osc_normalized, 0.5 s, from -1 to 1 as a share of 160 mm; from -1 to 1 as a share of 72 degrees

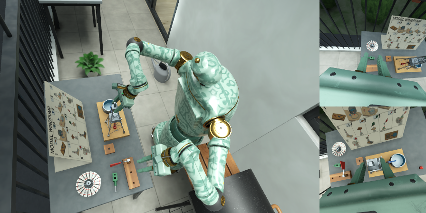R 573 -51 279, 53 -2 -85, -1 -100 1, 43. L 545 300 373, 70 -14 -70, -20 -98 -1, 27. Base. Camera 682 461 1144, -33 -45 -83, -93 32 20

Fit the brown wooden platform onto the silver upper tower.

[-0.130, -0.007, 0.216, 0.000, -0.004, 0.004, 0.21, 0.111, -0.236, 0.095, 0.008, 0.024, -0.128, -0.70, 0.000, 0.000, 0.000]
